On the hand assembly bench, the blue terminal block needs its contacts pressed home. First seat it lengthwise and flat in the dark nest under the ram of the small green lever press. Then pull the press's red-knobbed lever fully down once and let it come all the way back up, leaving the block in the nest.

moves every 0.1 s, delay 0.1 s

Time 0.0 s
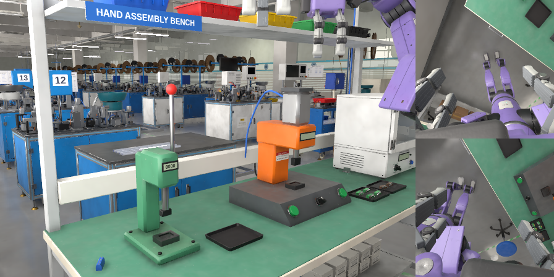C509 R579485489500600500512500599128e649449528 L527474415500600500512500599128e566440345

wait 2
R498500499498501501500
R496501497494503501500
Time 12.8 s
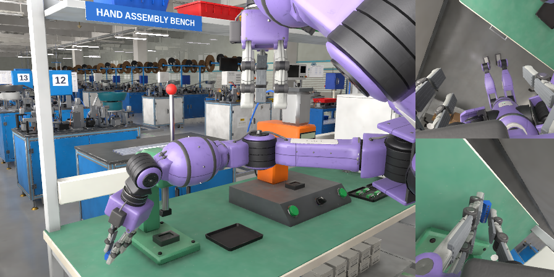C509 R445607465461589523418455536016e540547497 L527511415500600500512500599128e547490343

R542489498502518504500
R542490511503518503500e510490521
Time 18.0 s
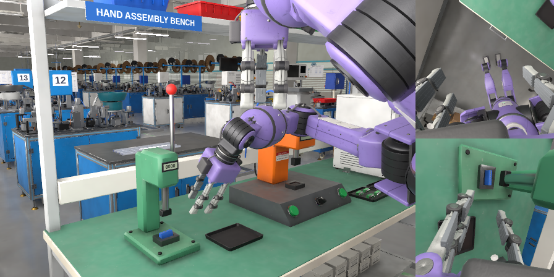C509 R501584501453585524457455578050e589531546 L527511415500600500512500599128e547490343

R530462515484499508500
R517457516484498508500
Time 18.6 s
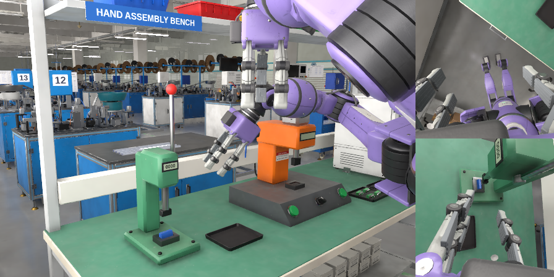C509 R505555511438578494461476589050e618523552 L527511415500600500512500599128e547490343

R480452513487499507500
R479452513487499508500
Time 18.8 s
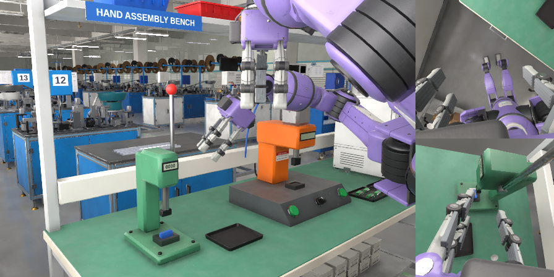C509 R501545514434574485462483591050e618522552 L527511415500600500512500599128e547490343

R479453513488499508500
R476455512488499508500
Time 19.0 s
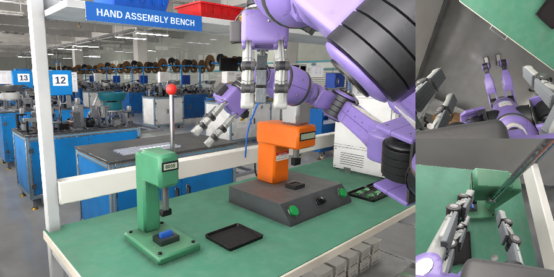C509 R496534517430568478462490592050e615522551 L527511415500600500512500599128e547490343

R471460509488499507482
R464480502491500505500e473501495
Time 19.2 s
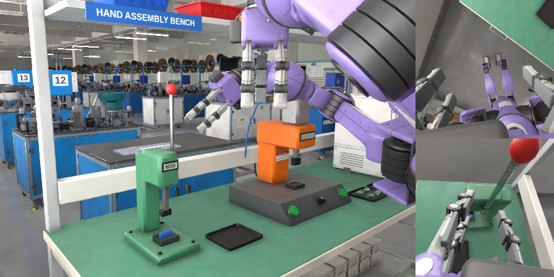C509 R490525519427562471461497592050e610523551 L528511415500600500512500599128e547490343

R460500494494500504500
R466511490
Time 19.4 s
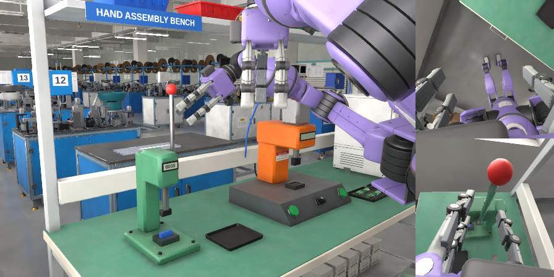C509 R481524518425558468460500592038e603523549 L527511415500600500512500599128e547489343

R477515491
R489510495500501501500
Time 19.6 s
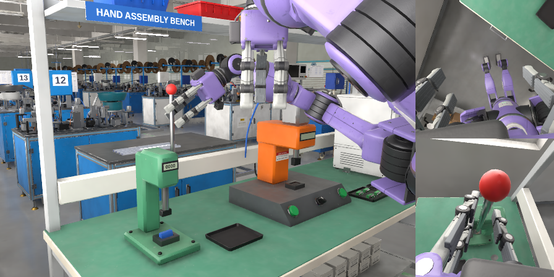C509 R476527516425558468460500592032e599524548 L527511415500600500512500599128e547489343

hold
hold
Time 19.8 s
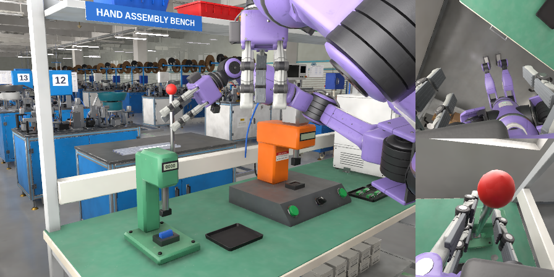C509 R475528516424557468461500592032e599525548 L527511415500600500512500599128e547489343

R500501500500500500468
hold
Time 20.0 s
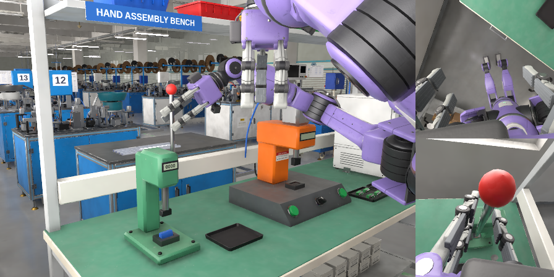C509 R475528516424557468461500592032e599525548 L527511415500600500512500599128e547489343

hold
hold
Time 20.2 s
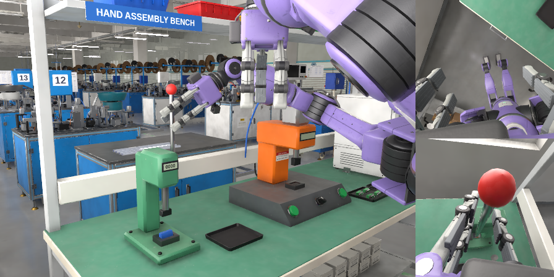C509 R475528516424557468461501592024e599525548 L527511415500600500512500599128e547489343

hold
R500500501
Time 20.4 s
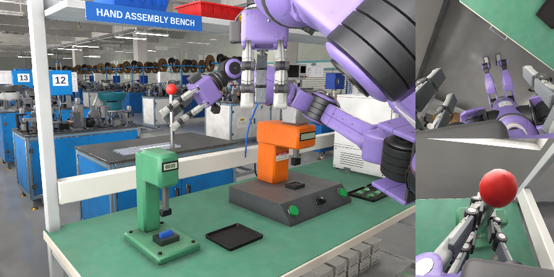C509 R475528516425557467461501592013e599525548 L527511415500600500512500599128e547489343

hold
hold
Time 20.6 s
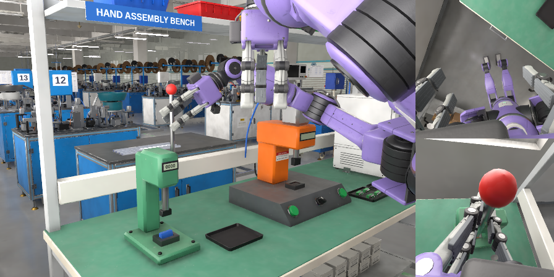C509 R475528516425557467461501592013e599525548 L527511415500600500512500599128e547489343

R506500494507501505500
R512501486513501510500
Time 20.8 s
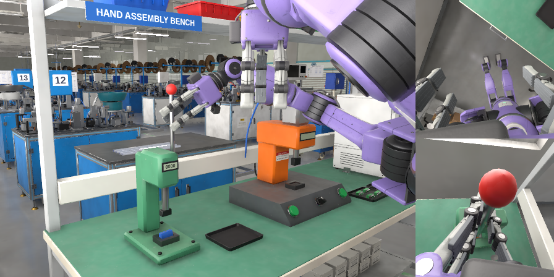C509 R476528515423556470461497592013e600524549 L527511415500600500512500599128e547489343

R514502484515500511500
R513503484514498510500
